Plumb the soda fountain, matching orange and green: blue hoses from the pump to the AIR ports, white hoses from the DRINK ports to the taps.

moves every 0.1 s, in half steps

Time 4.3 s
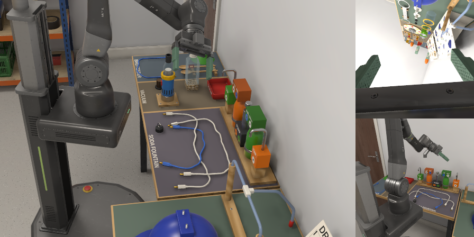C537 R515702572499553415589539523110e443617622

hold
B496498504
B486493514
R496498499 B473486527
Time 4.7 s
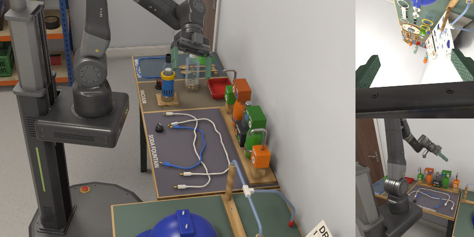C537 R514702574501553415588540526110e441617621

B462480539
B453475548
B448472554
B447471555
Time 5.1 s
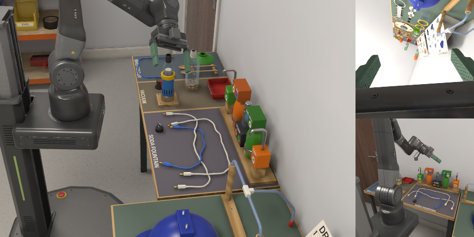C537 R497701580514553416584539538110e420617617

B450473553
B457477546
B466482536
B478489523
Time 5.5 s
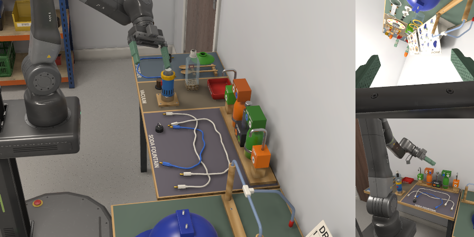C537 R483701583524553419578539549110e401617611

B491495510
hold
hold
hold
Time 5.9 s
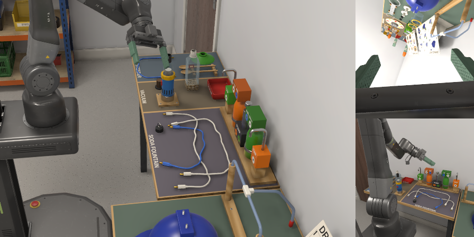C537 R484702584525553419578539549110e399617610

hold
hold
hold
hold
R500502500
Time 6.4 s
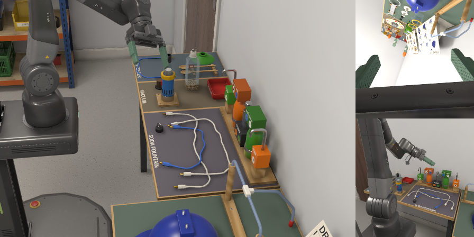C537 R483702584525553419578539549110e399617610

R500512500e500512500
R498524499e498526499
R498536499e498538499
R498546499e503542502
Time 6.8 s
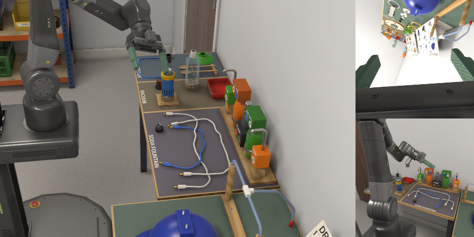C537 R483708584525553419578539549110e399622610

R500552500e506544501
R500548500e503544502
R498544499e500544500
R498544499e500542500
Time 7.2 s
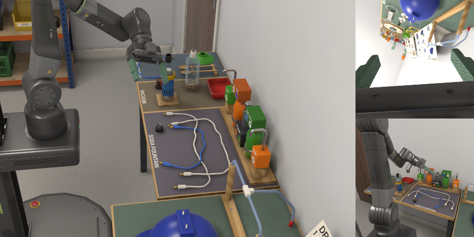C537 R483718584525553419578539549110e400631610

R498540499e500542500
R500538500e498540499
R500538500e498542499
R500542500e500542500
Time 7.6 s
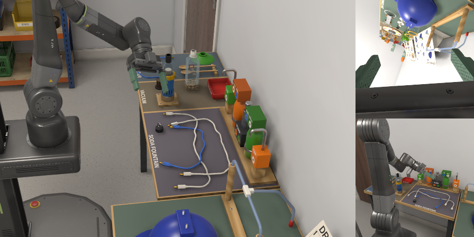C537 R483727584525553419578539549110e400640610

R498542499e500542500
R498542499e500542500
R498540499e498542499
R500536500e497542498
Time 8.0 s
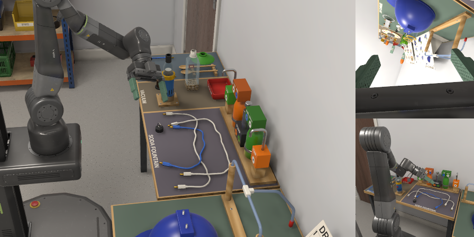C537 R483736584525553419578539549110e400649610

R500526500e492540497
R499514502e494524499
hold
R500500500
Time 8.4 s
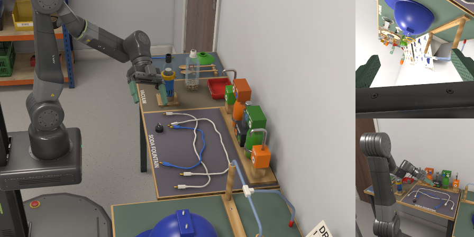C537 R483739584525553419578539549110e399655610

hold
hold
R498502499502498501500
R502512497508492503500
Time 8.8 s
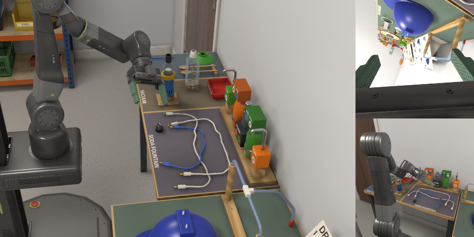C537 R483739584526554420577539551110e399655610

R509528494518484504500
R515552491534470510500
R521574489546460513500
R525598490554462520500
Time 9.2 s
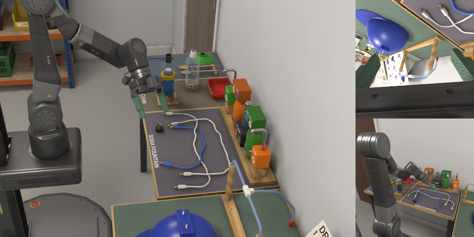C537 R487752582536575444560528575110e394654606

R530618493557470529487
R534626495557482538500
R532622499552488545460
R522602502547488549460
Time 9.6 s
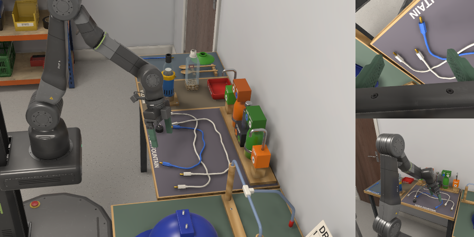C537 R494778581515597483544509589087e415658605

R513578506541486547460
R506548506530488535460
R502526504519490522460
R499510502510494511474
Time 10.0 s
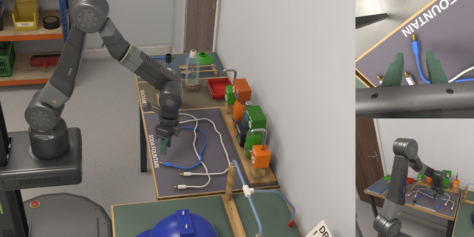C537 R495788581493600503536500593029e434665601

R497502501
hold
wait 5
R497498501
hold
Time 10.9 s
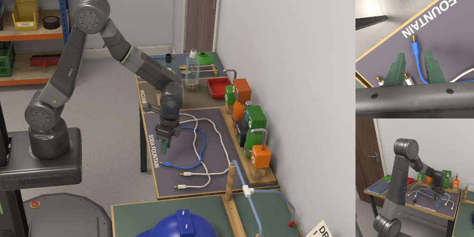C537 R495788581492600503535500594029e436666600

R497498501
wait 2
R499504502506500513500
R500510500511502531500
R504522498519502552500
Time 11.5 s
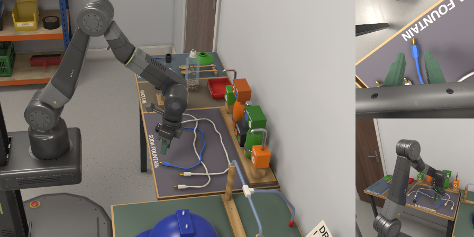C537 R495789582482598507536500593029e441669599

R506532499525500563500
R506548499520500550500
R501560498511500531500
R497554501505500515500
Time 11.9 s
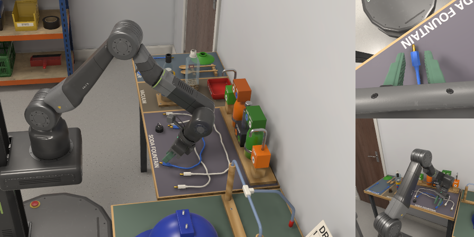C537 R497798581449584520536500593029e463686594

R497542501502500504471
R499522502
hold
hold
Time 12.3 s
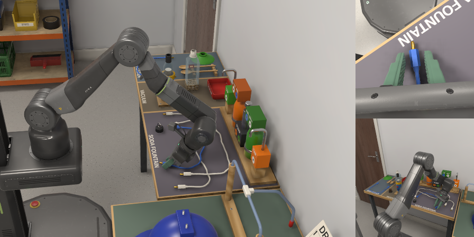C537 R496804581447582521536500593029e466690593

hold
hold
hold
hold
R497480501
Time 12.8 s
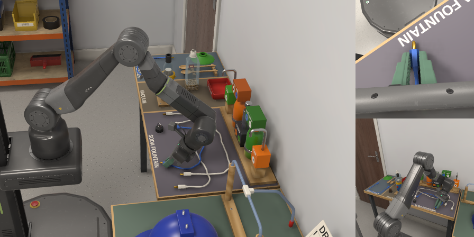C537 R496804581447582521536500593013e466690593

R499458502498502499500
R505434503491510487500
R514414508483518478500
R519396512477526465500
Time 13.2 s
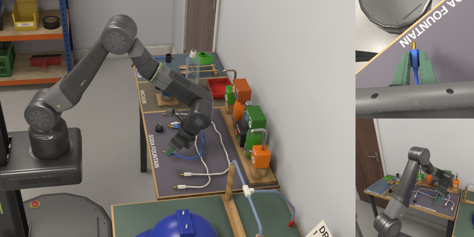C537 R499789582459590518545503589013e457680595

R524388515474534455500
R525384516474540451500
R528382515479540451500
R530380516484544450500
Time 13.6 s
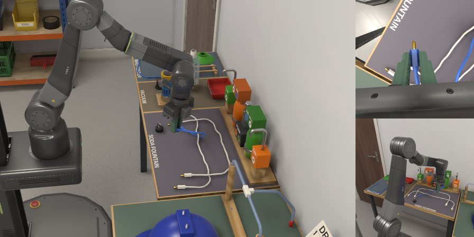C537 R505764585497600507569497573013e430663601

R529380518488548448500
R523386519494556449500
R521394520504562453500
R515414521513568461500
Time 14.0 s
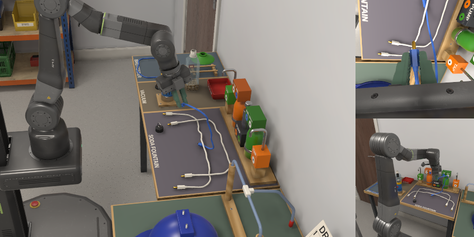C537 R510740589534594498587469538013e406656604

R508438521523570472500
R504470524531572481500
R505500522535572489500
R518532523538570493500
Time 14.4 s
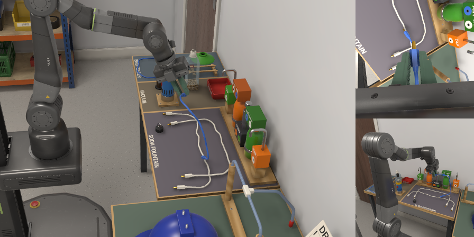C537 R511736594544590498588456482013e398654605

R535556524539568494500
R548582525542564493500
R558596524540560492500
R562602522535554493500
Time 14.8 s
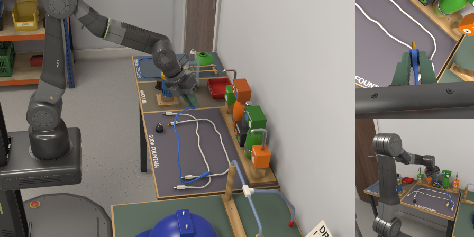C537 R522754599548587502566465433013e411657606

R563604520532546494500
R564604519532540494500
R565604517529540495500
R563604516529540495500
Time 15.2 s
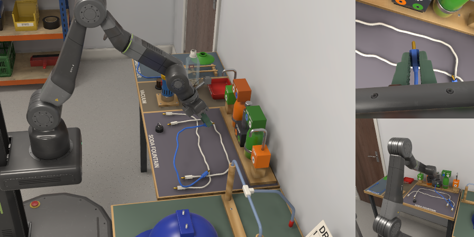C537 R536777604553585506540481410013e433665609

R564602519529536495500
R564586514528532496500
R563568513523528498500
R550540510514518500500
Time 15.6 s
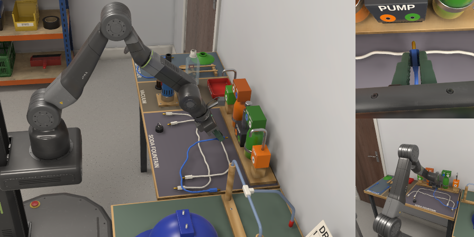C537 R550794607556582509518498402013e452677611

R535516508507508500500
R518502502503504499500
hold
R500498500
hold
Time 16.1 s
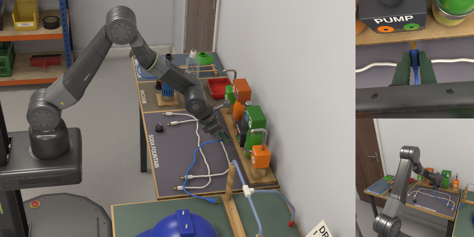C537 R554795607556582509516500401013e457680611

R500498500
R510498504
R517498506500502500500
R519498507
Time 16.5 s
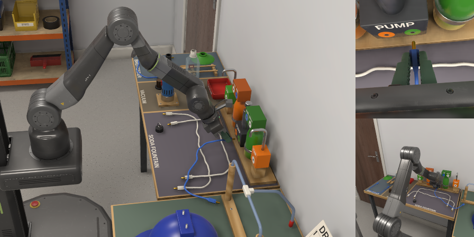C537 R556795608556582509515500401013e458681612

R518496504
R515496502
R513498501
R515498502
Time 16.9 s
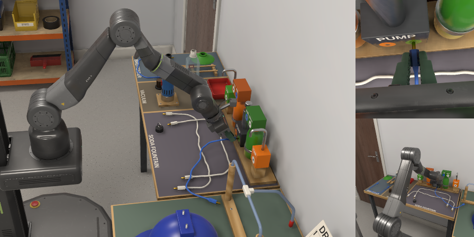C537 R560795609556582509515500401013e459683612

R517498503
R521496504500500496500
R527496505500500493500
R532494506500500493500
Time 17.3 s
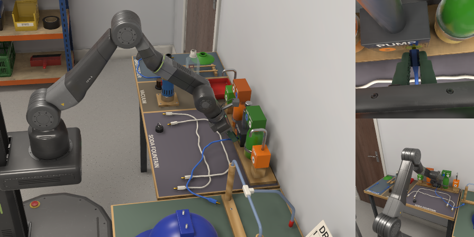C537 R562795609556583508515500401013e461685613

R538494507501500491500
R536494506
R527494505501500491500
R515496502500500493500
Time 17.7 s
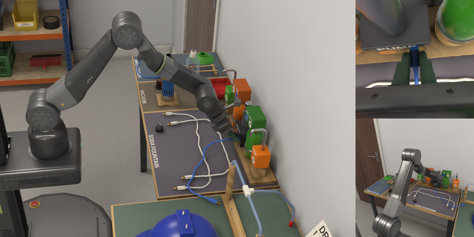C537 R563795609555583508515500401013e462686613

R500496500500500496500
R493496500
R493496500
R493496500
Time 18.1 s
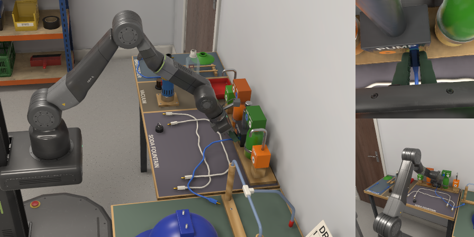C537 R563795609556582508515500401013e461685613

hold
R493496500500500500500
hold
R497498501
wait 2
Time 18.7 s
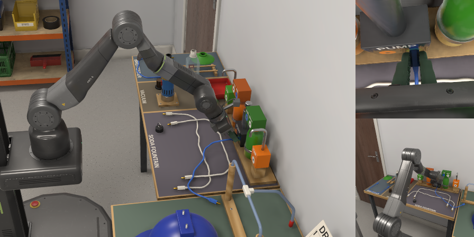C537 R563795609557582508515500401013e461685613

hold
R498498499
hold
hold
hold
R497498501500500500512
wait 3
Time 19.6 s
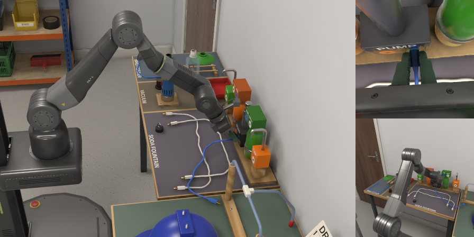C537 R563795609556582509515500401017e461685613

hold
hold
hold
R491490499
R479474496
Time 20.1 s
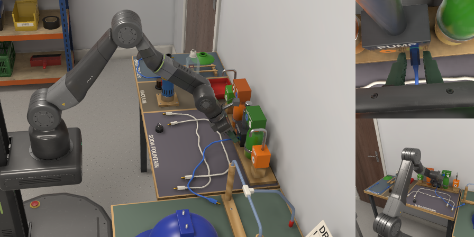C537 R562794609556582508515500401025e461684613

R466460479500504500500
R460456451498508499500
R460466421497516501500
R460478397501524503500
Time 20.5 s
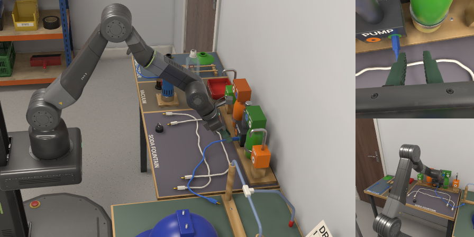C537 R554786597557582503507499400025e453677609

R459488385501534506500
R457492381503542507500
R456496383506544506500
R457496381506546506500
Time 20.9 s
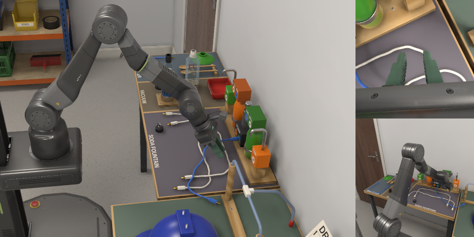C537 R545785571552585490477503403025e449674600

R456498382503542507500
R455500384501534506503
R456500392500524507500
R459500403499512509504
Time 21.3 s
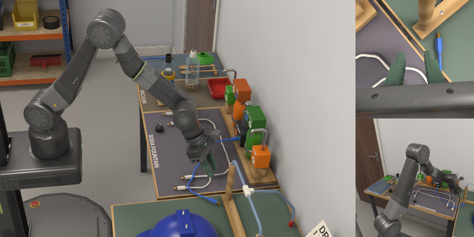C537 R536785548544588480456502410029e447674591

R467500428499504506500
R476500452498502503500
R487498475498500503500
hold
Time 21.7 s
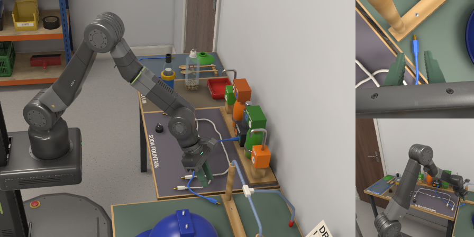C537 R532786538541589479455500411029e446674586

hold
hold
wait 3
R498496503
hold
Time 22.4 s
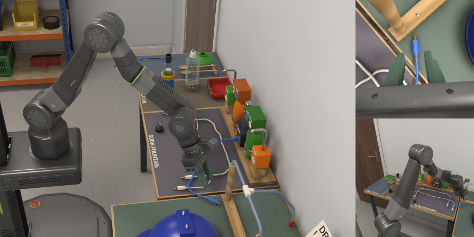C537 R532785538541589479455500411029e446674586

hold
R497498501
R498502499
R504512498
R510524495
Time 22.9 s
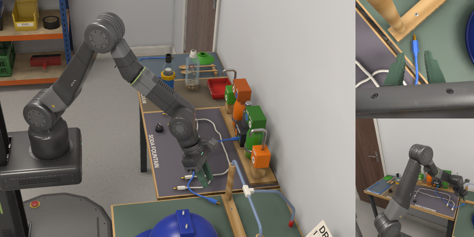C537 R532787538541589479455500411029e447675585

R518544490502500501500
R522558488
R518560490
R509550494500502500500
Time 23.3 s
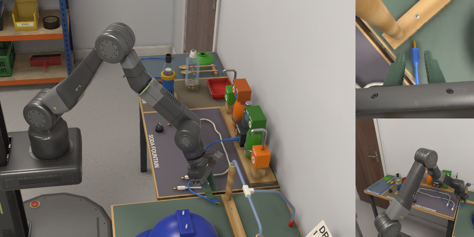C537 R537798536540589480455500411029e456682582

R501538498
R499526502
hold
R497502501
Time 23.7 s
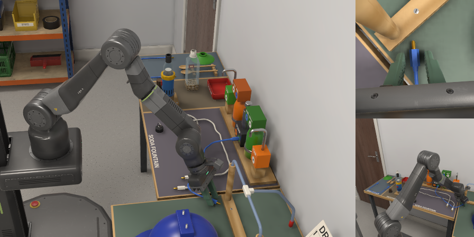C537 R537804535540589480454500411029e459685581

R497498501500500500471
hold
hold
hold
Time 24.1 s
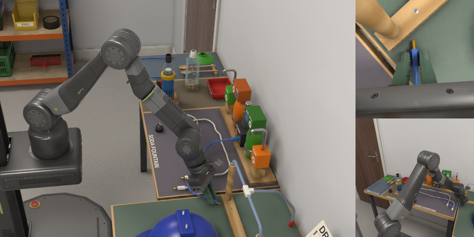C537 R537804535540589480454500411014e459685581

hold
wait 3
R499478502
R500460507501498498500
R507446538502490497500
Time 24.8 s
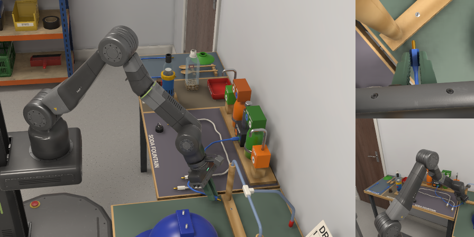C537 R538799537541589481455501410014e457683582

R516444572503482495500
R523444599504476493500
R525448610504474493500
R528442610499474494500
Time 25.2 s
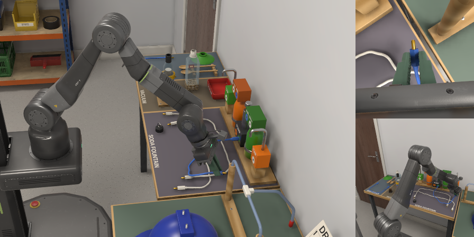C537 R543788557547588490472505404012e451677590

R529432601493474500500
R527422592488474504500
R522416589487474506500
R514418594493470503500
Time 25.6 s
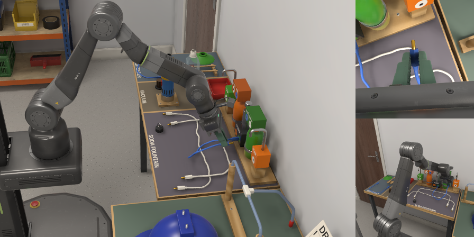C537 R548771577546588492491496400012e445672600

R508424597503464499500
R511440587508464495500
R520458569509472494500
R530482542505484496500
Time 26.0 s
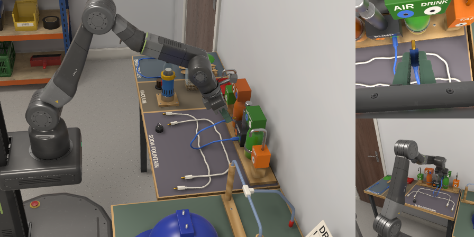C537 R552760594549587507514500401012e441668605

R532498517
R518504504501498498500
R504500500
hold
